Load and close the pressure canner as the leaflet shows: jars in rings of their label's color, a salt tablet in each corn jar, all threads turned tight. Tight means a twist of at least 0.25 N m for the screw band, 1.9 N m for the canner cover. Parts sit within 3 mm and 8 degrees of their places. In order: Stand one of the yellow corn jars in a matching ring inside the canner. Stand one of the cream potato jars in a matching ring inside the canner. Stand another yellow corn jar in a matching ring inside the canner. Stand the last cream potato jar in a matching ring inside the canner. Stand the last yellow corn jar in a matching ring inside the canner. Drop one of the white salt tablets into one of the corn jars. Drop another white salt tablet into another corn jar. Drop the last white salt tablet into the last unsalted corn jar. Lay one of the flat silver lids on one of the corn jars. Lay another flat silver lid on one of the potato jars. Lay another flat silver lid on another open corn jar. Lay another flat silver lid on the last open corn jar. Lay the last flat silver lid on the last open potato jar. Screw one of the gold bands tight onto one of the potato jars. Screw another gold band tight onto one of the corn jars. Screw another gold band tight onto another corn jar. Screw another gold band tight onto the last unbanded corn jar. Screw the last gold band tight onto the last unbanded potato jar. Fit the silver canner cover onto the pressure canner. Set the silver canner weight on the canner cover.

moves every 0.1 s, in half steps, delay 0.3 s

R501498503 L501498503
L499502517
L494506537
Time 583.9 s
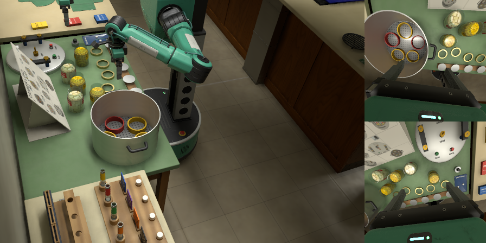C546 R375772664500600499467501594110e377732757 L451773576500600500467499594110e539746558

L484512567e471482495
L476520597e455466497
L471528617
L471526623499500502500
L470528625
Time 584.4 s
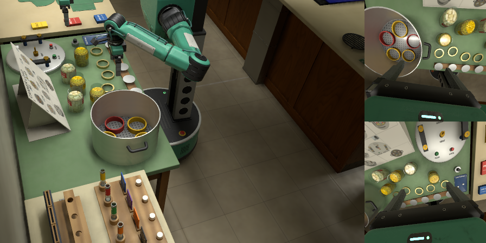C546 R375772664500600499467500594110e377732756 L449776586500600501467499594110e536743558

L470528625e406422517
L470528625e395418526
L470528625e384424536
L471528628502502501500e374432547
L472528626e371442558
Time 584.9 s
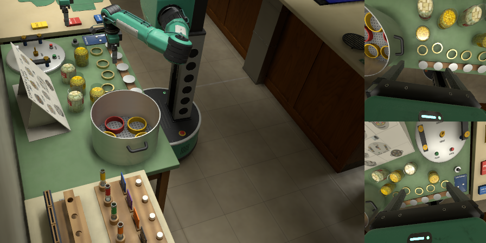C546 R375772664500600500467500594110e377732756 L441784618500600499467501594110e516726559

L470528625e368450568
L471528623e368460577
L476524606504500502500e393474573
L483516578
L490508544
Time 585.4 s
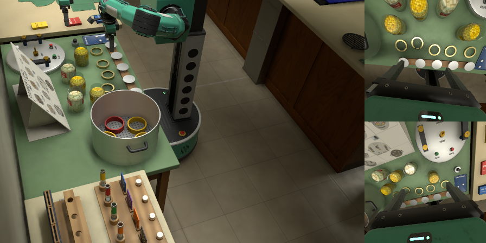C546 R375772664500600500467500594110e377732756 L433792650501600499467501594110e482708574

L497502516
hold
L502498501
L501498503
B499502500
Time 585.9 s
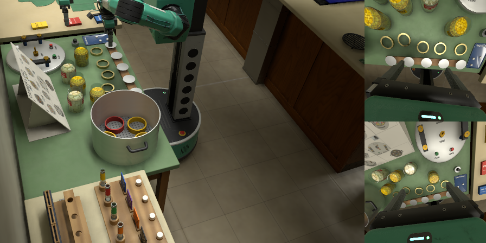C546 R375772664500600499467500594110e377732756 L430796664500600501467500594110e465704586

B498508501
B496516501
B494524501
B492531502
B491538503
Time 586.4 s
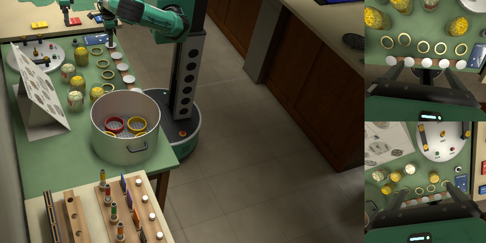C546 R376772663500600499467501594110e377732755 L431795663500600500467500594110e466704585

B489544503
B487550504
B486556504
B485560504
B484563504
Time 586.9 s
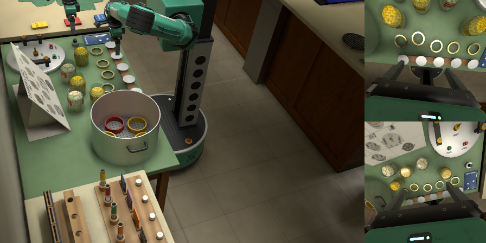C546 R388772644500600499466501594110e387732739 L443796645500600501466499594110e477704569

B483567505
B483569505
B482570505
B482569505
B483568505
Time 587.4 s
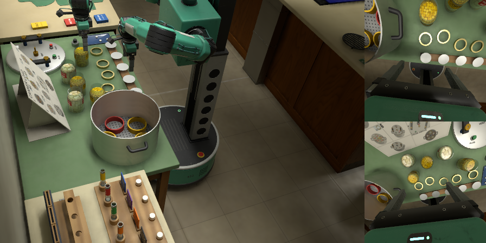C546 R409772614500600499464501593110e406732709 L464796615500600501464499593110e498704541

B483567505
B483565505
B484561505
B486557504
B487551503
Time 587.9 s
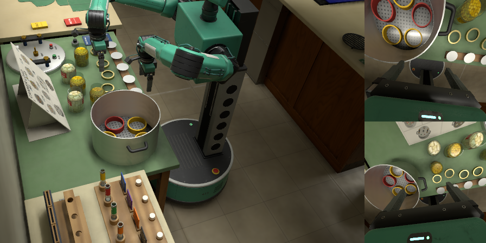C546 R432772580500600499462500593110e428732675 L487796582500600501463499593110e523704509

B488546503
B490540503
B492533503
B494525502
B496517501
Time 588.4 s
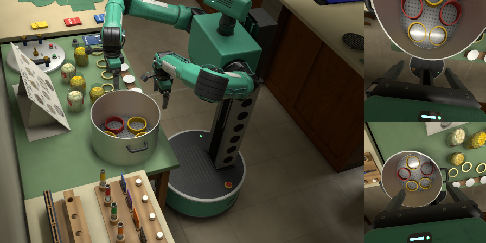C546 R451772555500600500461500592110e446732649 L505796558500600501461499592110e543704484

B498510500
hold
hold
hold
R504498502
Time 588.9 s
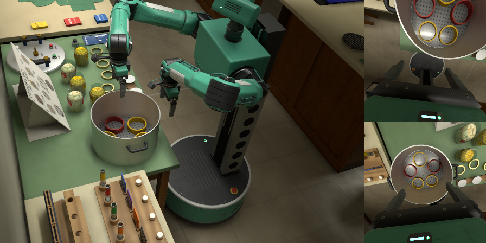C546 R457772545500600500461500592110e453732638 L512796549500600501461499592110e551704474

hold
hold
hold
hold
R496486514500506500500 L504482495
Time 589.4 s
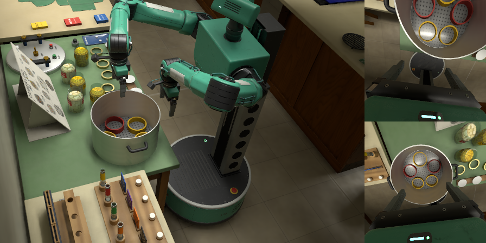C546 R458772546500600499461500592110e453732638 L512796549500600501461499592110e552704473

R486480529500512500484 L508462484498500499500
R468498558500514500500 L517446455
R452526583500514500500 L525442428
R442546594500514500500 L530446408e610524441
R442554594500514500500 L534452401e614532445
R445560593500514500500 L536458395e612546449
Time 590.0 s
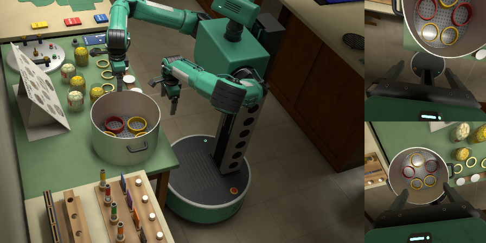C546 R454770552500600499467500594094e452731644 L513789544500600500461500592110e559703470

R448560592500514500500 L536460395e606552457
R448560591502514501500 L536462395e598556466
R447562590502514501500 L536462395e590558474
R450570583500514500500 L536468395e582558481
R457582573500514500500 L534476401
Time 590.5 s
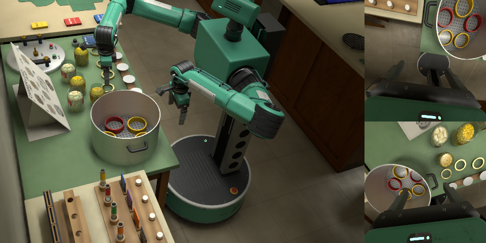C546 R438785576500600499480501598094e449741669 L522777518500600501461499592110e590713455

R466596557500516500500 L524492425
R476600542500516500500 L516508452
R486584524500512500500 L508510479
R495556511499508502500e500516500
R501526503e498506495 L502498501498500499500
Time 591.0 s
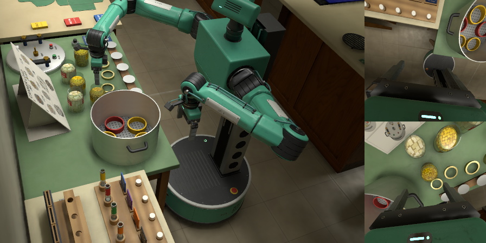C546 R426806597500600500493500600094e451752687 L530770493499600501462498592110e612729450

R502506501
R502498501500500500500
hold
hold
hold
